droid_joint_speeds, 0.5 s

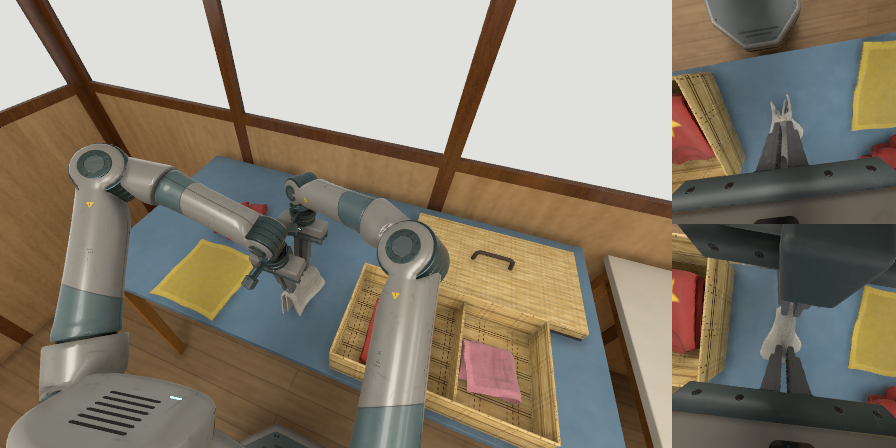R joints 117 -2 -114 75 -47 80 64, 575 99 926, -17 0 -98, 0 100 0, 9. L joints 125 29 -112 126 103 -71 91, 494 100 926, 17 0 -99, 0 100 0, 10. Torso joints 553. Base. Camera 117 -190 1658, 64 26 -72, 38 -92 1

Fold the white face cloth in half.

[0.00, 0.00, 0.00, 0.00, 0.00, 0.00, 0.00, 0.96, 0.00, 0.00, 0.00, 0.00, 0.00, 0.00, 0.00, 0.96, 0.000, 0.000, 0.000, 0.000]
